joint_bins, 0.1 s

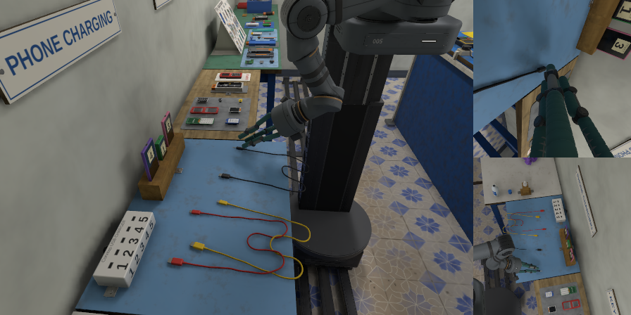R joints -14 93 94 118 49 -100 -107, 204 -381 47, -15 -78 -60, 79 -46 40, 22. Torso joints 919. Base. Camera 996 -315 588, -79 -10 -61, -10 99 -3

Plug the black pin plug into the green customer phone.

133 126 133 121 125 130 125 45 128 128 128 128
